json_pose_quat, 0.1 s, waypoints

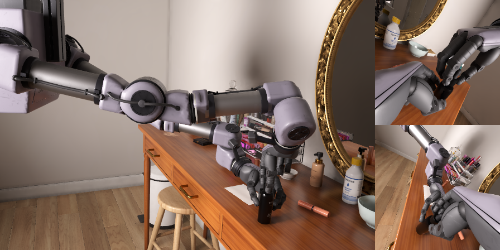R 679 -182 104, -4 3 -100, 11 99 3, 30, tips 16 25 124, 23 70 125, 5 69 125, -11 40 66, -27 37 59. L 682 -175 50, -15 -90 -41, -99 16 0, 28, tips 16 -25 124, 22 -68 125, 5 -67 125, -12 -43 56, -28 -40 51. Base. Camera 444 -980 447, 3 97 -24, 100 -3 4
{"right": {"position": [0.679, -0.182, 0.104], "rotation": [0.019, -0.054, -0.998, -0.014], "gripper": 0.030, "thumb": [0.016, 0.025, 0.124], "index": [0.023, 0.070, 0.125], "middle": [0.005, 0.069, 0.125], "ring": [-0.011, 0.040, 0.066], "little": [-0.027, 0.037, 0.059]}, "left": {"position": [0.682, -0.175, 0.050], "rotation": [0.413, 0.543, -0.641, 0.351], "gripper": 0.028, "thumb": [0.016, -0.025, 0.124], "index": [0.022, -0.068, 0.125], "middle": [0.005, -0.067, 0.125], "ring": [-0.012, -0.043, 0.056], "little": [-0.028, -0.040, 0.051]}, "base": [0.000, 0.000, 0.000]}

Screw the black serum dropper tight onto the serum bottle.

{"right": {"position": [0.679, -0.182, 0.103], "rotation": [0.005, -0.025, -1.000, -0.001], "index": [0.022, 0.070, 0.126], "ring": [-0.012, 0.040, 0.066]}, "left": {"rotation": [0.416, 0.540, -0.641, 0.352], "gripper": 0.013, "thumb": [0.018, -0.048, 0.117], "index": [0.021, -0.057, 0.122], "middle": [0.005, -0.057, 0.121], "ring": [-0.012, -0.042, 0.056]}}
